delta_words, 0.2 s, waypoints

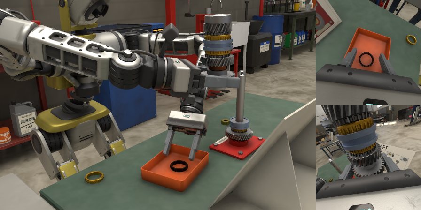R 135 157 613, 98 15 16, 16 0 -99, 73. L 43 406 750, -32 68 -66, -90 0 44, 66. Base. Camera 1217, -1 33 94, 100 4 0

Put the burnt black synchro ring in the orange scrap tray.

R left 1 up 6 away 1 tipaway 0 close 10 L left 7 up 23 away 2 cw 2 open 3 B500500500
